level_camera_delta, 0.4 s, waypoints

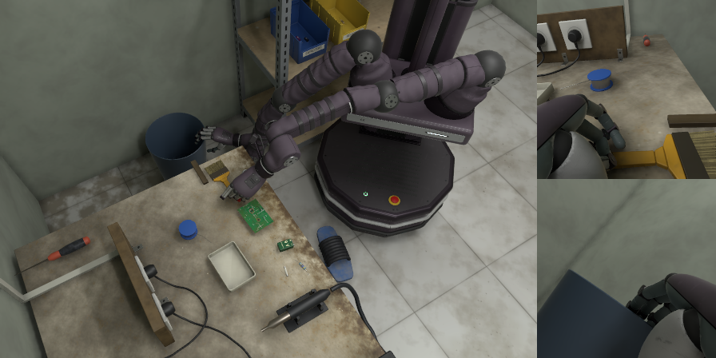R -297 1713 1285, -78 62 12, -61 -78 9, 60, tips 15 4 140, 21 79 141, 4 79 141, -12 80 136, -27 82 121. L -122 1306 812, -41 87 29, 63 4 77, 27, tips 16 -12 122, 15 -72 123, 7 -35 80, -9 -32 70, -22 -32 63. Camera 1965, 0 84 54, 100 0 0

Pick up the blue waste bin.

R500500500500500500486t500504500i500490500m500489500r500491500l500491500 L513503512499502493489t499493500i500508500m500500500r500500500l500500500
